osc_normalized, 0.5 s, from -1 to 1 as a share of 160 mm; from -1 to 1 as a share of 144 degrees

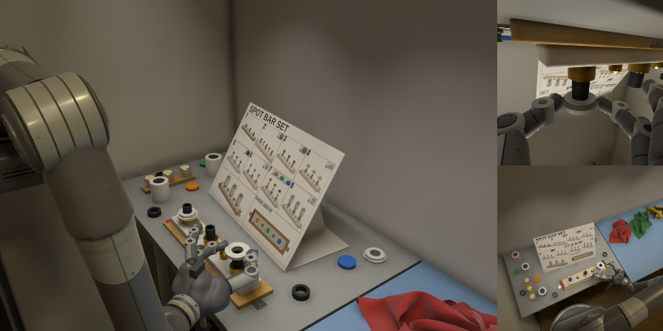R 405 -260 91, 84 54 0, -54 84 0, 46, tips 0 -36 176, 30 94 176, 0 33 178, -30 97 175. Camera 76 -922 664, 43 78 -45, 87 -49 -2

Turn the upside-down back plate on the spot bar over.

[0.000, -0.001, 0.100, 0.000, 0.000, 0.000, 0.59, 0.000, 0.009, 0.000, 0.000, 0.000, 0.000, 0.000, 0.000, 0.000, 0.000, -0.006, 0.000]
